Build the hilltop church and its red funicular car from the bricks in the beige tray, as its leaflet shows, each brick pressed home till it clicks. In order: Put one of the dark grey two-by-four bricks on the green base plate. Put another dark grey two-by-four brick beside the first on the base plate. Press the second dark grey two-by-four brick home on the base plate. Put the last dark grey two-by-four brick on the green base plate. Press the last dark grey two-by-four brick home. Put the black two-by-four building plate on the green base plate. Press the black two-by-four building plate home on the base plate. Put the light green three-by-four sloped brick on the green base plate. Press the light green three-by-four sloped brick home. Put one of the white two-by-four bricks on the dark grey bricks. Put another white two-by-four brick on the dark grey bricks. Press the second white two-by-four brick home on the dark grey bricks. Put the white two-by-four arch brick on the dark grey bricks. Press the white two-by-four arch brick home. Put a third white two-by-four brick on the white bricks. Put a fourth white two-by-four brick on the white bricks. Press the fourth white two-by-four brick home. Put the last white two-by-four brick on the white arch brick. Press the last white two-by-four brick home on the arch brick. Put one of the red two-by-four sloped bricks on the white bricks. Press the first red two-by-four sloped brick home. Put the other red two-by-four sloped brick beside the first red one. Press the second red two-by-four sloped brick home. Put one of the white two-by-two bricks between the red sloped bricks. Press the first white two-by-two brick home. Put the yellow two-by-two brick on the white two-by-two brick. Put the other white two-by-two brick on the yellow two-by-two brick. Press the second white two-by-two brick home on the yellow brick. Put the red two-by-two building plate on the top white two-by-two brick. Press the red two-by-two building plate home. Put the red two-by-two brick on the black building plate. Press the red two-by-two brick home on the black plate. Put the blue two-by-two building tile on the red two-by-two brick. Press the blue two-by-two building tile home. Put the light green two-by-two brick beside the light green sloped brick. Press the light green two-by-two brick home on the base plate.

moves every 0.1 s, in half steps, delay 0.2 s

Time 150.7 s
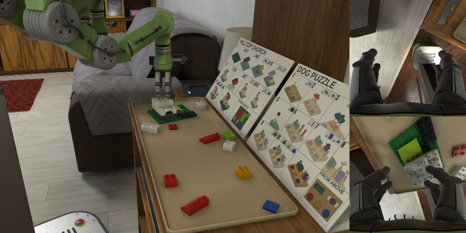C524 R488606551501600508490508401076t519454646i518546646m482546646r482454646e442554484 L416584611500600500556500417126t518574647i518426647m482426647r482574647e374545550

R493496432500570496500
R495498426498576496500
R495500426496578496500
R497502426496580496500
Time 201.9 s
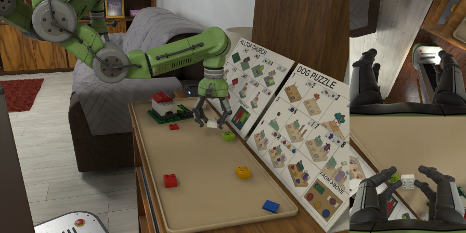C524 R524608492501600499402501517046t518469646i518531647m482521648r482479648e449557469 L416584610500600500556500417126t518574647i518426647m482426647r482574647e374545550

R415498601500450502500
R417500599500452502500
R425498589502456502500
R437500571502464502500
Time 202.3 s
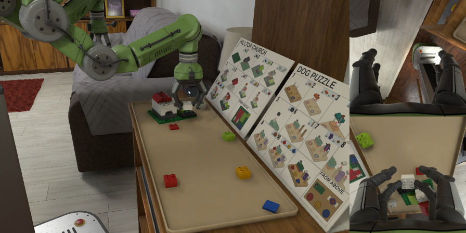C524 R506605515501600498402501480046t518469646i518531647m482521648r482479648e442557473 L416584610500600500556500417126t518574647i518426647m482426647r482574647e374545550

R458506546502478502500
R478510522502488502500
R492506506
hold
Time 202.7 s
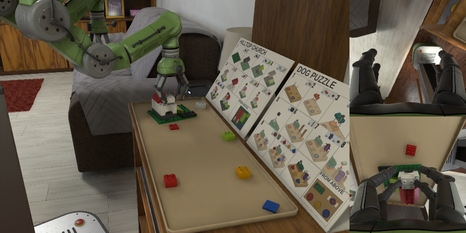C524 R494606528501600499409500459046t518469646i518531647m482521648r482479648e440557475 L416584611500600500556500417126t518574647i518426647m482426647r482574647e374545550

hold
hold
R498502504
R498504506
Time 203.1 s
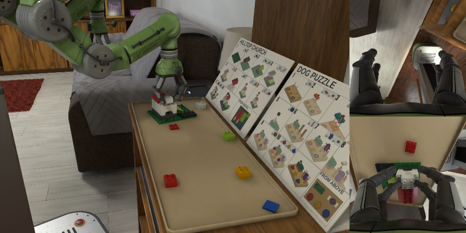C524 R494606529500600499410500457046t518469646i518531647m482521648r482479648e440557475 L416584610500600500556500417126t518574647i518426647m482426647r482574647e374545550

R498504504
R498502502
R498502500
R498504500
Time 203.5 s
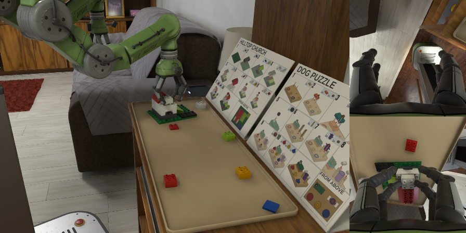C524 R494607530500600499410500457046t518469646i518531647m482521648r482479648e440558476 L416584611500600500556500417126t518574647i518426647m482426647r482574647e374545550

hold
R500502498
R500504498
hold
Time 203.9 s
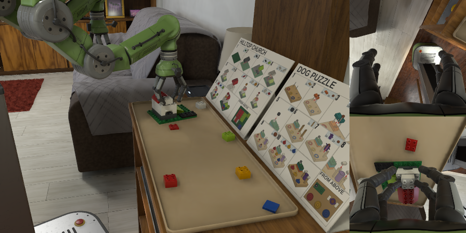C524 R494608530500600500410500457046t518469646i518531647m482521648r482479647e440558476 L416584610500600500556500417126t518574647i518426647m482426647r482574647e374545550

hold
Rm500510500r500491500
Rm500509500
Rm500510500r500491500
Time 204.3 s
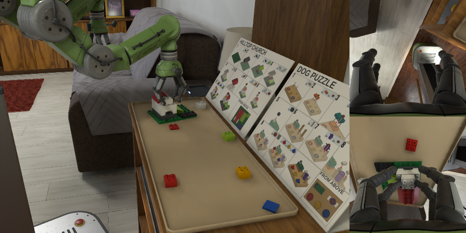C524 R494608530500600500410500457046t518469646i518531647m482523647r482478647e440558476 L416584610500600500556500417126t518574647i518426647m482426647r482574647e374545550

Rm500507500r500493500
Rm500502499r500497499
Rr500499499
R498498498m500499499
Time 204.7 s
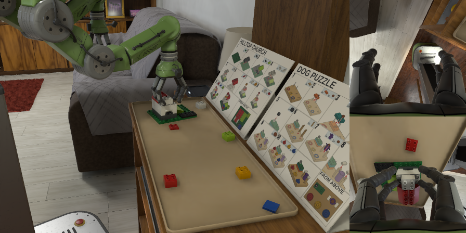C524 R494608530500600499410500457046t518469646i518531647m482532647r482468647e440558476 L416584611500600500556500417126t518574647i518426647m482426647r482574647e374545550

Rm500499500
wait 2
R500486500
R504472502
R514470506
R522476510
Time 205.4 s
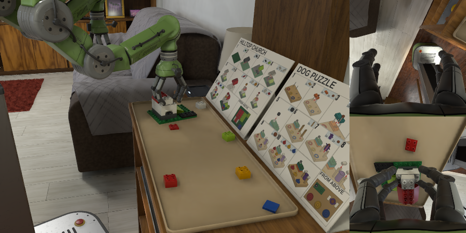C524 R494606530500600500410500457046t518469646i518531647m482531647r482469646e440557477 L416584611500600500556500417126t518574647i518426647m482426647r482574647e374545550

R526486512
R526496512
R516504506
R506510502
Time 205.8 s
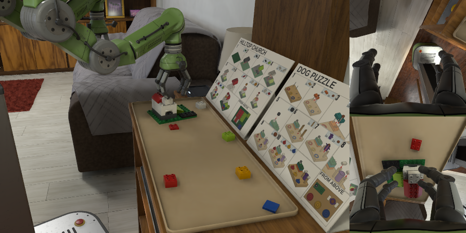C524 R499602533500600499410500457046t518469646i518531647m482531647r482469646e445554480 L416584611500600500556500417126t518574647i518426647m482426647r482574647e374545550

R500512498
R498514498
R498516498
R500520498
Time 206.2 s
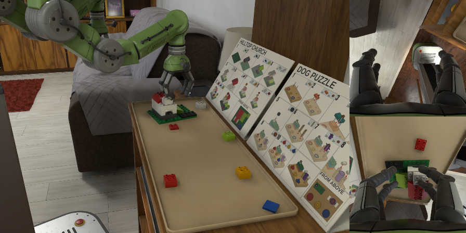C524 R500605533500600499409500457046t518469646i518531647m482531647r482469646e446555481 L416584610500600500556500417126t518574647i518426647m482426647r482574647e374545550

R500522498500500500500m500501501
R500520498m500502502
R500520496m500501502
R498518496m500498502
